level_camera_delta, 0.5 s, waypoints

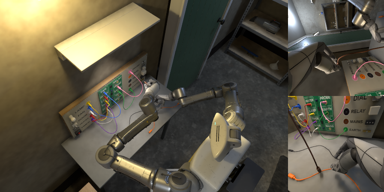R 171 1440 849, -39 78 -49, -79 0 62, 12, tips 15 30 134, 17 70 136, 7 47 80, -11 43 71. L 86 1098 820, -42 46 78, -82 17 -55, 0, tips 17 -39 136, 17 -62 136, 7 -49 67, -11 -47 60. Base. Camera 1492, 5 83 55, 100 -6 0

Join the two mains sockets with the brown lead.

R503512446511501490501t500500500i500500500m500500500r500500500 L500500499t502487496i502512496m500500500r500500500 B500500500
